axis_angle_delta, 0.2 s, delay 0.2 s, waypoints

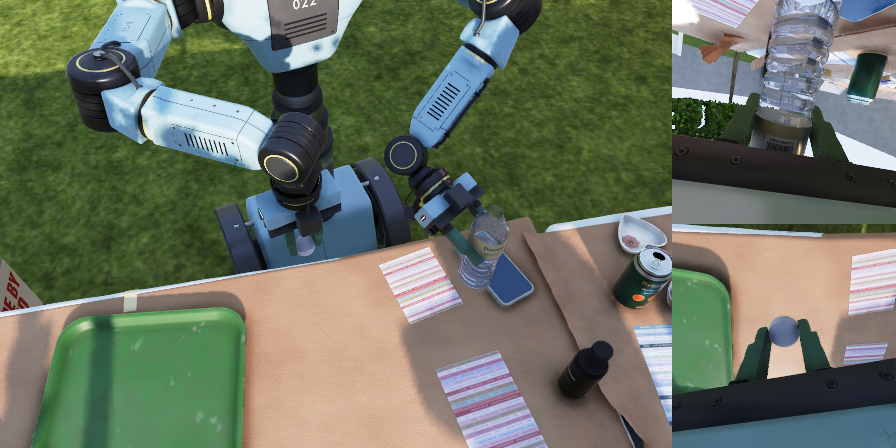R 536 -171 964, 0 0 -100, -5 100 0, 31. L 620 123 888, 88 31 -35, -33 94 0, 52. Camera 1025 -301 1698, -55 21 -81, 38 92 -3

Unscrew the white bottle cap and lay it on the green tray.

right position: 0.4 -4.6 -2.1; rotation: 0.00 0.00 -1.00 4.5; gripper: 2.1
left position: 2.1 1.7 0.1; rotation: 0.07 -0.08 -0.99 1.2; gripper: 4.8
